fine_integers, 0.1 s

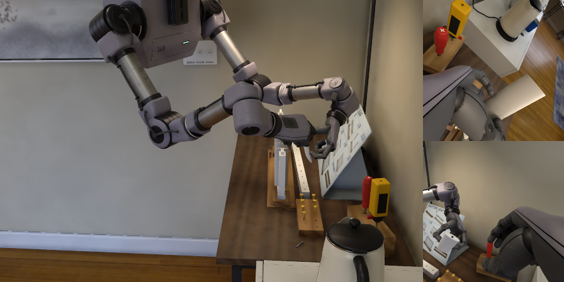R 573 -68 361, -17 59 -79, 71 62 32, 27, tips 15 26 124, 22 68 125, 5 68 126, -11 40 66, -27 37 59. L 510 119 253, -67 -64 -37, -70 39 60, 25, tips 16 -20 110, 23 -75 109, 5 -46 63, -12 -43 56, -28 -40 51. Base. Camera 1134 -1163 853, -57 73 -37, 80 61 -3
57257,-6848,36104,-9721,-24551,-7232,2675,1508,2609,12413,2233,6783,12531,500,6784,12560,-1132,4017,6579,-2698,3729,5927,50971,11950,25291,12965,-14496,455,2522,1565,-1985,10950,2345,-7462,10908,500,-4553,6295,-1182,-4332,5550,-2772,-4003,5098,0,0,0

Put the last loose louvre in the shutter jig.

57273,-6883,36128,-9720,-24552,-7232,2686,1514,2587,12416,2187,6791,12528,500,6788,12557,-1140,4015,6589,-2743,3802,5860,52611,6387,26035,12650,-14385,516,1029,1713,-2852,10755,2244,-6741,10684,500,-4554,6287,-1171,-4336,5543,-2745,-4002,5163,-3,-2,1
